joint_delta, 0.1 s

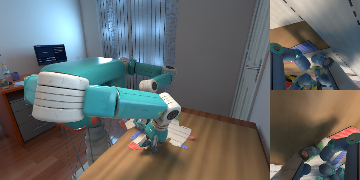R joints 101 44 -98 91 125 -70 -94, 438 -102 819, -30 17 -94, -81 47 34, 1, tips 0 5 120, 19 0 91, 0 19 91, -19 0 91. L joints 80 35 -72 118 66 -62 10, 380 -43 820, 16 -51 -85, 8 86 -50, 5, tips 0 0 122, 19 0 91, 0 -19 91, -19 0 91. Torso joints 317. Base. Camera 615 -522 1220, -48 81 -34, 87 50 -3

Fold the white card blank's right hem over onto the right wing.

R491495497493493504496512t500488506i501500500m500500500r500500500 L495498492494498499497525t500525509i500500500m500500500r500500500 B500500500
